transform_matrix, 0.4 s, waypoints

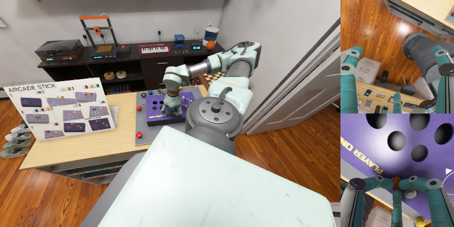R 239 -442 83, 0 1 -100, -65 -76 0, 12, tips 0 -16 132, 11 6 133, -12 7 133. L 403 206 472, 0 0 -100, 0 -100 0, 142, tips 0 82 147, 71 -41 147, -71 -41 147. Base. Head -62 52. Camera 59 -68 605, 28 -55 -79, -89 -46 0
right matrix: 0.764 -0.645 0.000 0.239 -0.645 -0.764 0.006 -0.442 -0.004 -0.004 -1.000 0.083; gripper: 0.012; thumb: 0.000 -0.016 0.132; index: 0.011 0.006 0.133; middle: -0.012 0.007 0.133
left matrix: 1.000 0.003 -0.002 0.403 0.003 -1.000 0.000 0.206 -0.002 0.000 -1.000 0.472; gripper: 0.142; thumb: 0.000 0.082 0.147; index: 0.071 -0.041 0.147; middle: -0.071 -0.041 0.147
base: 0.000 0.000 0.000
head: -1.089 0.904

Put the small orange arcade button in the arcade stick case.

right matrix: 0.764 -0.645 0.002 0.239 -0.645 -0.764 0.005 -0.442 -0.002 -0.005 -1.000 0.072; gripper: 0.000; thumb: 0.000 -0.011 0.129; index: 0.005 0.002 0.128; middle: -0.005 0.003 0.128
left matrix: 1.000 0.002 -0.001 0.402 0.002 -1.000 -0.001 0.207 -0.001 0.001 -1.000 0.472
head: -1.087 0.904
